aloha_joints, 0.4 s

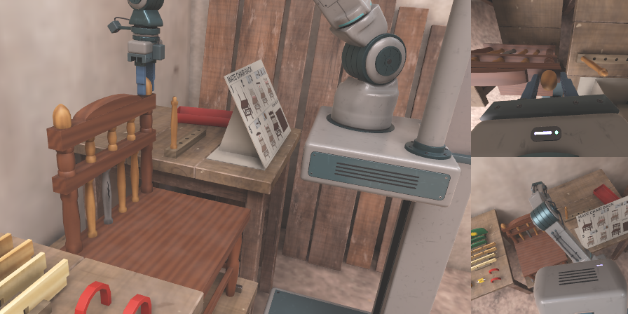R joints -33 41 -34 93 27 55 164, 604 90 1019, 0 0 -100, 9 -100 0, 44. Torso joints 600. Base. Camera 109 996 1255, 24 -90 -38, -96 -29 8
[-0.571, 0.712, -0.596, 1.620, 0.470, 0.952, 2.863, 0.40, 0.600, 0.000, 0.000, 0.000]

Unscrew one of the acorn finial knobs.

[-0.504, 0.688, -0.492, 1.617, 0.387, 0.932, 2.489, 0.23, 0.600, 0.000, 0.000, 0.000]
